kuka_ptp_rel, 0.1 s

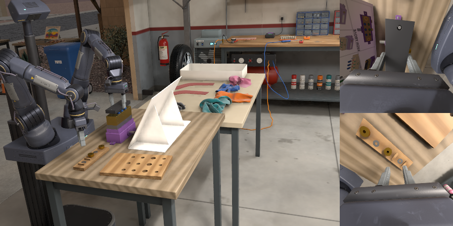R joints 26 13 26 109 -29 62 -32, 399 -282 111, 0 0 -100, 71 -71 0, 33. L joints -33 26 -1 94 -17 72 -51, 416 45 173, 0 0 -100, -100 0 0, 56. Torso joints 509. Base. Camera 1300 -1497 723, -34 88 -33, 94 34 -6

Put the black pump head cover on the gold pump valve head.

L: PTP_REL {A1 0.12, A2 0.21, A3 -0.03, A4 0.48, A5 -0.08, A6 -0.71, A7 0.08}
L: GRIP(45.9)
